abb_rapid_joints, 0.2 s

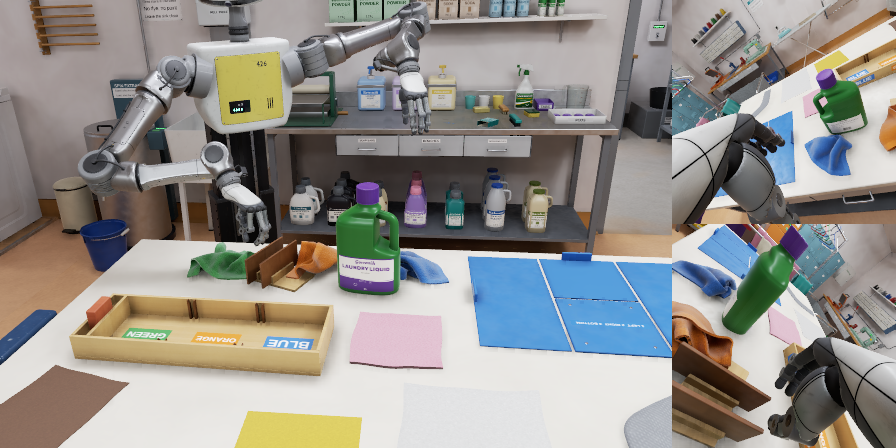R joints 31 50 -53 124 18 -70 45, 588 -184 142, 14 -10 -98, 90 43 9, 32, tips 15 26 134, 26 75 135, 7 75 135, -11 43 71. L joints 88 99 -92 138 66 -48 55, 543 337 364, 0 0 -100, -97 26 0, 104, tips 9 10 133, 25 -112 135, 7 -113 135, -11 -113 131. Torso joints 892. Base. Camera 1878 -572 746, -82 40 -40, 45 89 -4
T_ROB_R: MoveAbsJ [30.6,49.9,-53.0,124.0,18.3,-69.7,45.2], vmax, fine, tool0;
T_ROB_R: g_MoveTo 32.1;
T_ROB_R: Set_thumb [14.6,26.4,134.2];
T_ROB_R: Set_index [25.9,74.7,135.2];
T_ROB_R: Set_middle [6.8,74.8,135.3];
T_ROB_R: Set_ring [-10.9,43.5,71.4];
T_ROB_L: MoveAbsJ [87.7,99.4,-91.5,137.8,65.7,-47.8,55.1], vmax, fine, tool0;
T_ROB_L: g_MoveTo 103.7;
T_ROB_L: Set_thumb [8.8,9.9,133.1];
T_ROB_L: Set_index [24.9,-112.5,134.8];
T_ROB_L: Set_middle [6.5,-112.6,135.3];
T_ROB_L: Set_ring [-11.3,-113.2,131.3];
Set_torso [892.4];
Set_base [0.0,0.0,0.0];

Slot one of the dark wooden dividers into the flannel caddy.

T_ROB_R: MoveAbsJ [34.8,43.7,-58.7,121.6,16.5,-74.4,42.5], vmax, fine, tool0;
T_ROB_R: g_MoveTo 32.3;
T_ROB_R: Set_thumb [14.4,26.2,134.2];
T_ROB_R: Set_index [26.0,74.8,135.5];
T_ROB_R: Set_middle [7.1,74.8,135.3];
T_ROB_R: Set_ring [-10.9,43.5,71.1];
T_ROB_L: MoveAbsJ [87.7,99.4,-91.5,137.9,65.8,-47.7,55.1], vmax, fine, tool0;
T_ROB_L: Set_middle [6.5,-112.5,135.3];
